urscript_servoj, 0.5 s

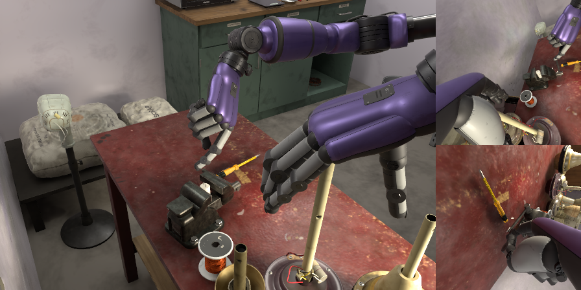R joints 76 8 -63 52 83 -56 -119, 1060 31 108, 78 22 -59, -52 76 -39, 0, tips 57 136 165, 52 188 214, 9 71 112, -17 66 103, -38 66 95. L joints 59 65 -28 130 65 -99 47, 645 458 310, 0 1 -100, -100 0 0, 168, tips 26 19 216, 37 -183 218, 7 -183 219, -22 -184 213, -49 -181 180. Torso joints 401. Camera 719 992 746, 20 -81 -55, -97 -25 1
servoj([1.3307, 0.1408, -1.1073, 0.9052, 1.4484, -0.9805, -2.0703]) # right
rq_move(255) # right
set_thumb([0.057, 0.136, 0.165]) # right
set_index([0.052, 0.188, 0.214]) # right
set_middle([0.009, 0.071, 0.112]) # right
set_ring([-0.017, 0.066, 0.103]) # right
set_little([-0.038, 0.066, 0.095]) # right
servoj([1.0258, 1.1298, -0.4877, 2.2628, 1.1410, -1.7213, 0.8289]) # left
rq_move(0) # left
set_thumb([0.026, 0.019, 0.216]) # left
set_index([0.037, -0.183, 0.218]) # left
set_middle([0.007, -0.183, 0.219]) # left
set_ring([-0.022, -0.184, 0.213]) # left
set_little([-0.049, -0.181, 0.180]) # left
set_torso([0.401])

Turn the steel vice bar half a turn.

servoj([1.3068, 0.1842, -1.1788, 1.0593, 1.3916, -0.9318, -1.9282]) # right
set_index([0.051, 0.192, 0.213]) # right
set_little([-0.038, 0.065, 0.095]) # right
servoj([1.0230, 1.1308, -0.4874, 2.2612, 1.1420, -1.7185, 0.8276]) # left
